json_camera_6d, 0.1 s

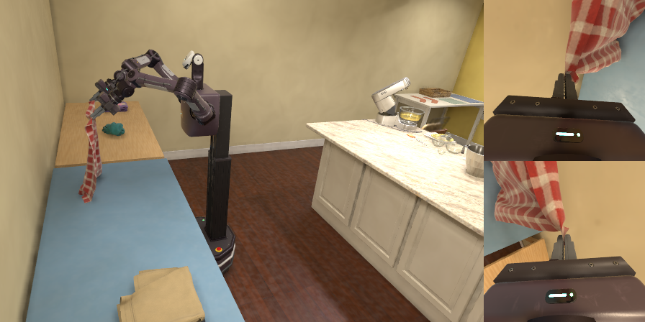R -846 -343 1902, -76 65 -3, -53 -63 -57, 2. L -736 -224 1670, -76 65 -2, 53 63 57, 2. Base. Camera 1846, 8 -90 -42
{"right": {"position": [-0.846, -0.343, 1.902], "rotation": [0.386, 0.415, -0.824, -0.528, -0.633, -0.566], "gripper": 0.002}, "left": {"position": [-0.736, -0.224, 1.670], "rotation": [-0.383, -0.419, 0.823, 0.527, 0.633, 0.568], "gripper": 0.002}, "base": [0.000, 0.000, 0.000]}

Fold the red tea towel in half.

{"right": {"position": [-0.811, -0.341, 1.920], "rotation": [0.382, 0.418, -0.824, -0.593, -0.573, -0.565], "gripper": 0.000}, "left": {"position": [-0.701, -0.221, 1.689], "rotation": [-0.384, -0.418, 0.823, 0.593, 0.571, 0.567], "gripper": 0.001}, "base": [0.000, 0.000, 0.000]}
